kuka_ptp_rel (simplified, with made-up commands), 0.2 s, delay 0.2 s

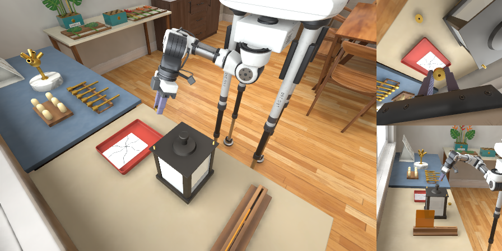R joints 83 98 -65 123 -88 96 -110, 658 -157 229, 35 -13 -93, 48 88 6, 26. Torso joints 537. Base. Camera 995 247 662, -55 -43 -71, -61 79 -1

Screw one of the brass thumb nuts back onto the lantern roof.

PTP_REL {A1 -11.02, A2 2.46, A3 -4.10, A4 -13.70, A5 4.75, A6 4.11, A7 -17.16}
GRIP(0.5)
